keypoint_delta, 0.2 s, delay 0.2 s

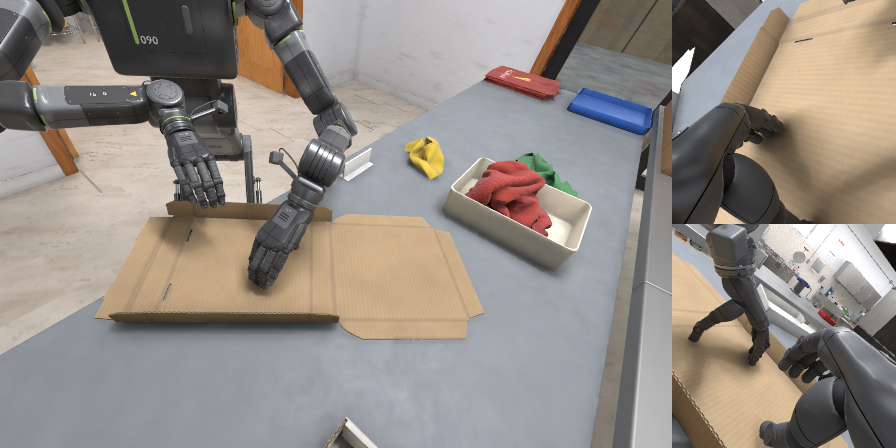R -207 428 495, 27 88 -40, 48 -48 -73, 55, tips 14 12 124, 21 83 125, 4 83 125, -12 84 121, -28 85 109. L -71 511 408, 0 100 -3, 62 3 78, 96, tips 16 10 122, 21 -106 124, 5 -106 125, -13 -107 122, -28 -103 103. Base. Camera 526, 7 69 72, 99 -11 0

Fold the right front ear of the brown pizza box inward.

R427504416534492487554467512t502499499i500500500m500500500r500499500l500501500 L499519503500497506501503505t504499501i500499500m500505502r500500500l500498500 B500500500
